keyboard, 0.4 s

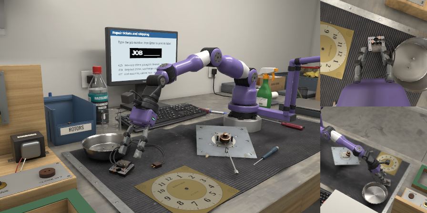R -73 265 637, -30 83 -48, -87 -3 50, 36. Camera 315, 0 22 98, 100 -1 0

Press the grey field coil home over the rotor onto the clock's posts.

> a11 f11 s2
